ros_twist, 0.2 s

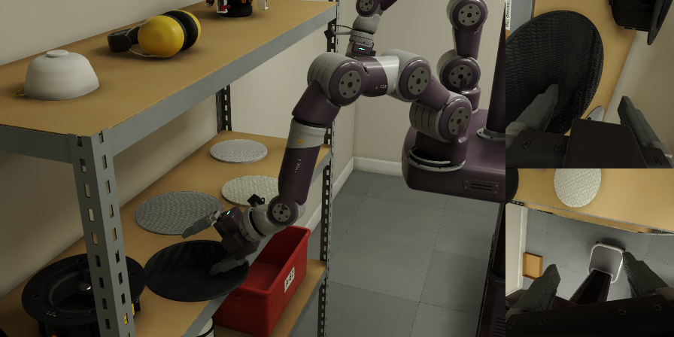R 333 -62 272, 14 32 -94, 39 -89 -24, 94. L 489 523 57, 82 14 -56, 55 9 83, 93. Camera -49 1460 741, 37 -83 -42, -92 -40 -2

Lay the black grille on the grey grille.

right_twist: {linear: {x: 0.002, y: 0.000, z: 0.000}, angular: {x: 0.00, y: 0.00, z: 0.00}}
right_gripper: {position: 0.094}
left_twist: {linear: {x: 0.000, y: -0.002, z: 0.014}, angular: {x: 0.00, y: 0.00, z: 0.00}}
left_gripper: {position: 0.094}
